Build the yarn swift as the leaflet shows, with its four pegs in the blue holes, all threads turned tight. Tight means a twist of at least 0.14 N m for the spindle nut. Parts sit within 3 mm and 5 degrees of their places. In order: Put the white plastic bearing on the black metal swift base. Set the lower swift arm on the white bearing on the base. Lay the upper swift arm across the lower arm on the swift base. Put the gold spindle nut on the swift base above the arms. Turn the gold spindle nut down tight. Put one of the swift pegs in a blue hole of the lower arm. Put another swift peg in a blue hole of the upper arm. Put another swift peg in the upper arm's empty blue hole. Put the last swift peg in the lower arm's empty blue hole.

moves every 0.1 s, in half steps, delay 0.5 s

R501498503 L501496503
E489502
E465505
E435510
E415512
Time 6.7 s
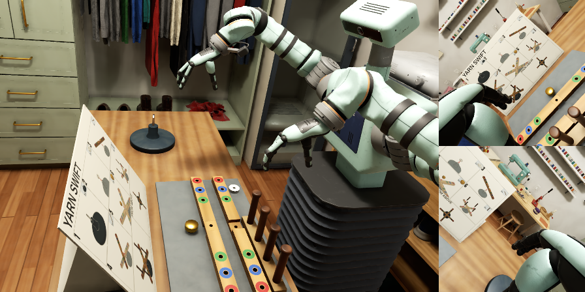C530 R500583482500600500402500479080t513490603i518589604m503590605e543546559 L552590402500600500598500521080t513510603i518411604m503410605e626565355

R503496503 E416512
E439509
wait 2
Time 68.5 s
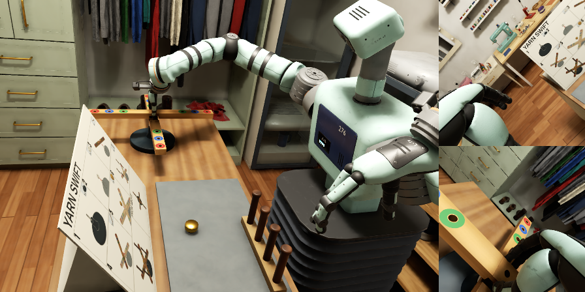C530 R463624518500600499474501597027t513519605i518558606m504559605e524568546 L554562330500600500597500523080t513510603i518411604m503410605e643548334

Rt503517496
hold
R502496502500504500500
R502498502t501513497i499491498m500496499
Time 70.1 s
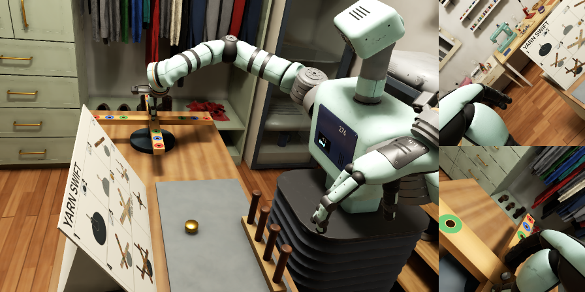C530 R463626518500600500476500597038t513514605i518565606m503565605e523569545 L554562330500600500597500523080t513510603i518411604m503410605e643548334

R510460493500498500500i500498500
R516462471500488500500i500497500
R523474447500478500500
R528486428500472500500
R532494416500468500500
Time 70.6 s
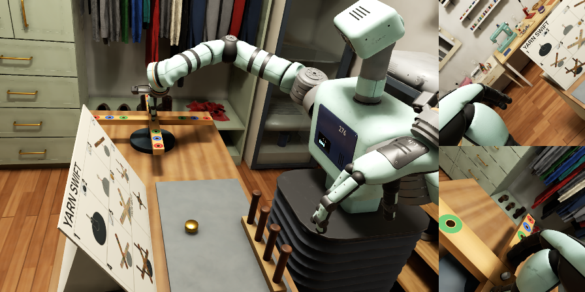C530 R463625518500600500476500597042t513513605i517569606m503565605e523568545 L554562330500600500597500523080t513510603i518411604m503410605e643548334

R531496412500464500500e484504469
R531498414500464498500e482510465
R531498414500464498500e482508461
R531496414498464500500e484508463
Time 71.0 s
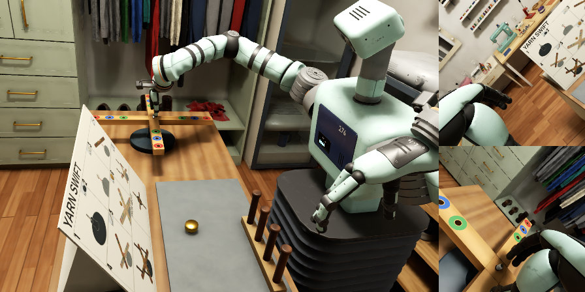C530 R467619509500600500465500594040t513513605i517566605m503565605e523564543 L554562330500600500597500523080t513510603i518411604m503410605e643548334

R531496414498466500500e484510459
R533498414500466500500
R534502416500464500500
R534504416498464500500t500497500i500503500m500503500
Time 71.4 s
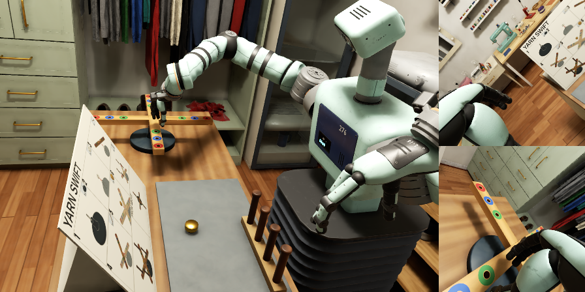C530 R474619489500600501441500581040t513513605i517566605m503565605e520565536 L554562330500600500597500523080t513510603i518411604m503410605e643548334

R534510418498464500500
R534514420498464500500e487536453
R536520422498466498500
R538524422498466500500
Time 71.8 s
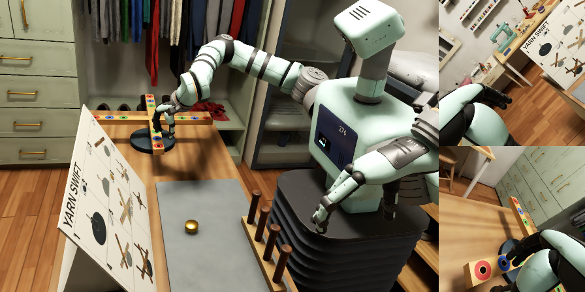C530 R480619470500600501421499562040t513513605i517566605m503565605e516566526 L554562330500600500597500523080t513510603i518411604m503410605e643548334

R538526422500464500500
R538528424500464500500
R540528426498464500500
R538528426498464500500e505552452
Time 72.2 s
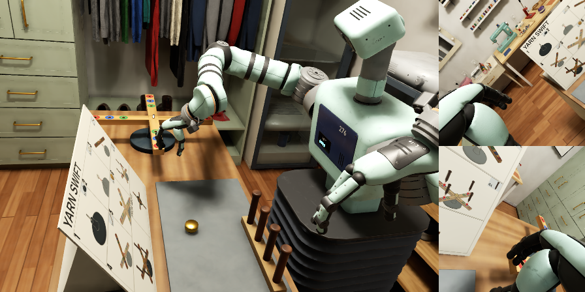C530 R488622450500600500407500538045t513510605i517568605m503568605e514572515 L554562329500600500597500523080t513510603i518411604m503410605e643548334

R536528428498466500500
R534526432498468500500
R531522442498474500500
R524518457498480500500
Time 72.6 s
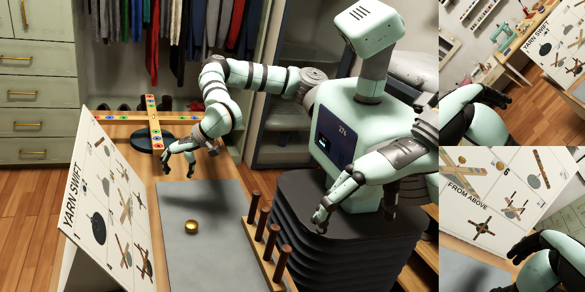C530 R496629432500600501401500511045t513510605i517569605m503568605e513580503 L554562329500600500597500523080t513510603i518411604m503410605e643548334

R515510473498486500500
R509504485498492500500
R506500496498496500500
hold
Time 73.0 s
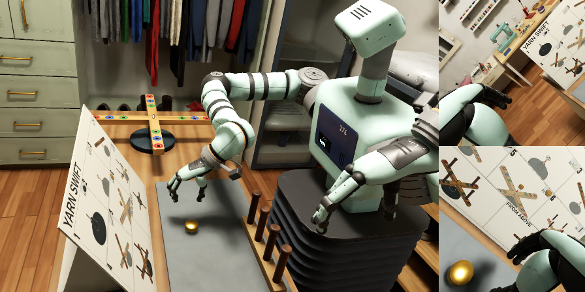C530 R503635416500600501401501486046t513510605i517569605m503568605e515589493 L554562330500600500597500523080t513510603i518411604m503410605e643548334

hold
hold
hold
hold
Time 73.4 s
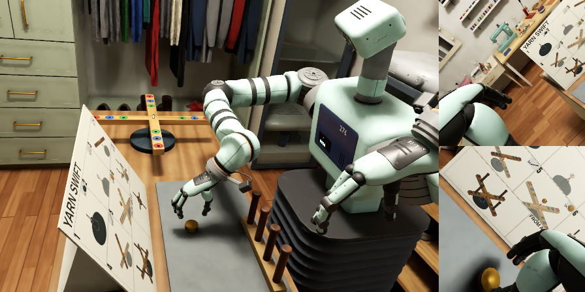C530 R506638410501600500403501477046t513510605i517569605m503568605e516591490 L554562330500600500597500523080t513510603i518411604m503410605e643548334

R500496504
hold
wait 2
R502510504
R502524504
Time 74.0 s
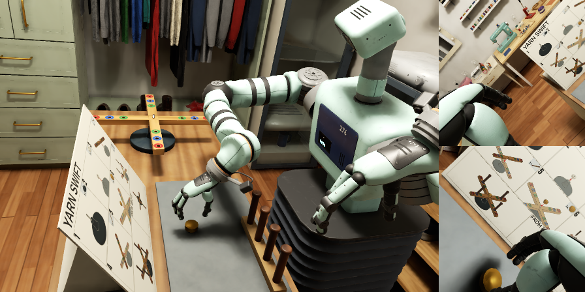C530 R506638410500600500403500476046t513510605i517569605m503568605e516591490 L554562329500600500597500523080t513510603i518411604m503410605e643548334

R502532504
R502534502500500502500t500503500i500497500m500497500
R502530504t500504500i500498500m500499500
R502520504t500503500m500498500
R502508502t500503500i500498500
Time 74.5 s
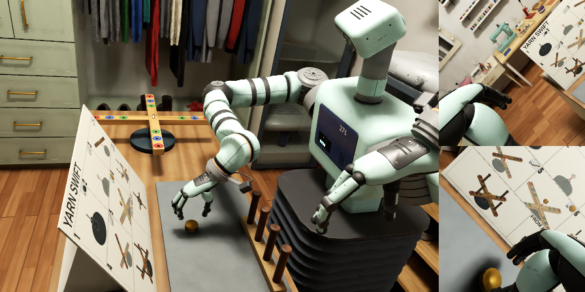C530 R506640410500600500403500476046t513510605i517569605m503568605e516593490 L554562329500600500597500523080t513510603i518411604m503410605e643548334

R502500502t500500499i500499500
Rt500500499
Rt500499500
Rt500502500i500497500m500497500
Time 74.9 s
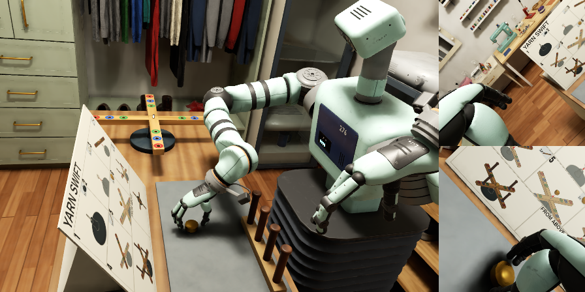C530 R506647411500600500403500476041t513512605i517567605m503567605e517598490 L554562329500600500597500523080t513510603i518411604m503410605e643548334

R500496502500498500500t500505500i500495500m500495500
Rt500505500i500495500
Rt500504500i500495500m500495500
Rt500503500i500495500m500495500
R502496504500502500500t500498500i500499500m500495500
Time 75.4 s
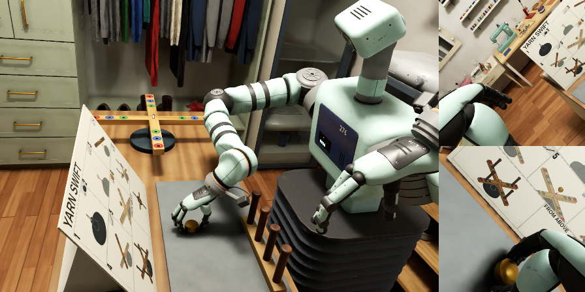C530 R506648410500600500403500476040t513513604i517566605m503566605e517598490 L554562330500600500597500523080t513510603i518411604m503410605e643548334

Rt499500500i500499500m500500499
R502498502t500505499i500497499m500500499
Rt501511498i500494498m500499499
Rt501512498i500492498
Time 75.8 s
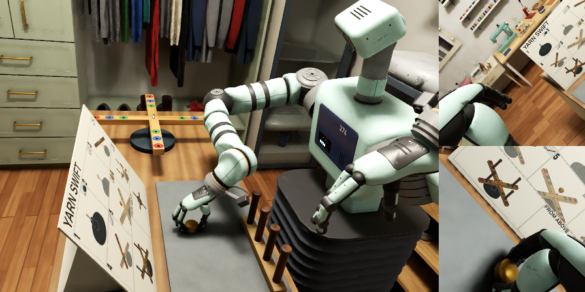C530 R506648410500600500403500476031t513517604i517561606m503560605e517598490 L554562330500600500597500523080t513510603i518411604m503410605e643548334

Rm500497499
R502492502
R502474502
R500454506500498500500m500497500
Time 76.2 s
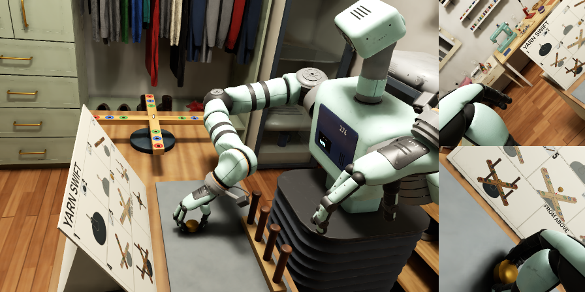C530 R506648411500600500403500476030t512517604i517559605m503559605e517598490 L554562330500600500597500523080t513510603i518411604m503410605e643548334

R495436522500494500500
R486426543500488500500
R478436567500480500500
R471446586500474500500
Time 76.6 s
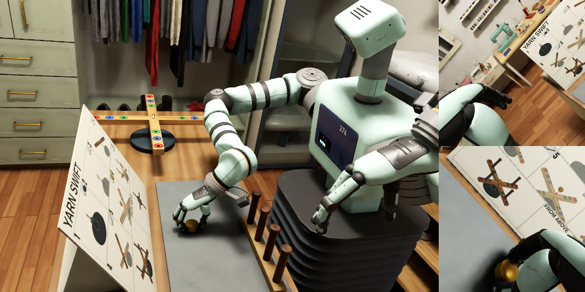C530 R506647410500600501403500476027t513519604i518558605m503559605e517597490 L554562329500600500597500523080t513510603i518411604m503410605e643548334

R469452594500472500500
R469454594500472500500
R469454594500472500500
R469454594500472500500
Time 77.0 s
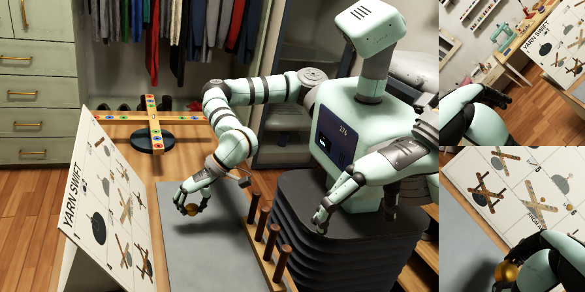C530 R504634417500600500405500469027t513519604i518558605m503559605e514589501 L554562329500600500597500523080t513510603i518411604m503410605e643548334

R467458596502472500500
R463466598502472498500e537498592
R463476598500472498500
R461486600500472500500
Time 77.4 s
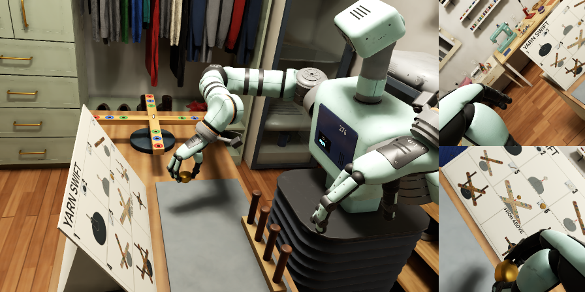C530 R497624437499600500413499450027t513519604i518558605m503559605e515587527 L554562330500600500597500523080t513510603i518411604m503410605e644548334

R459494600500472500500
R459498600500472500500
R461498600502472502500
R461498598502472502500
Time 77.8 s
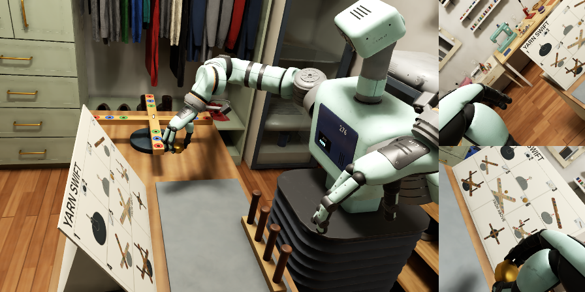C530 R489616458500600500426500432027t513519604i518558605m503559605e523585548 L554562330500600500597500523080t513510603i518411604m503410605e644548334

R459498598502472500500
R461500598502472500500
R463500592500472502500
R467498586500474502500
